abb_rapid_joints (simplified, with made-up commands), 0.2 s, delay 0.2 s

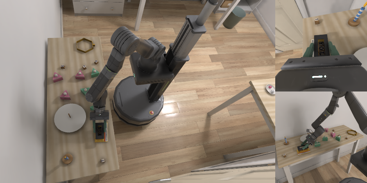R joints -33 55 84 89 37 56, 481 435 55, 10 79 -61, 99 -13 0, 50. Torso joints 468. Base. Camera 513 705 1145, -26 -40 -88, -96 22 18
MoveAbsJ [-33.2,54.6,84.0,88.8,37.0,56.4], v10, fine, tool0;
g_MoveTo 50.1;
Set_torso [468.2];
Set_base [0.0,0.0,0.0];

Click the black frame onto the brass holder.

MoveAbsJ [-32.9,55.9,84.0,91.0,37.2,53.5], v50, fine, tool0;
g_MoveTo 40.1;
Set_base [0.0,0.1,0.0];
